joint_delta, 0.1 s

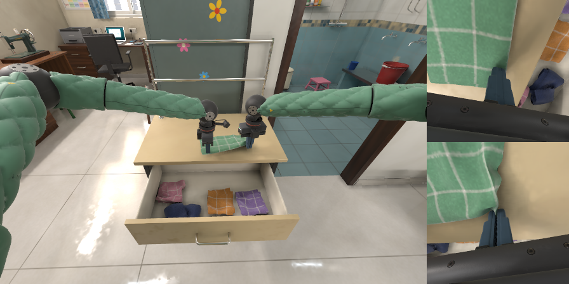R joints 97 41 -110 104 -89 73 -130, 771 -169 826, 0 1 -100, 20 -98 -1, 2. L joints 97 28 -112 102 92 -71 -16, 751 26 814, 0 0 -100, -100 -3 0, 0. Torso joints 592. Base. Head 0 39. Camera 149 -1 1362, 77 0 -64, 0 -100 0

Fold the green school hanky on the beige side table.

R500505501498503501488499 L499500499500500500500500 B500500500
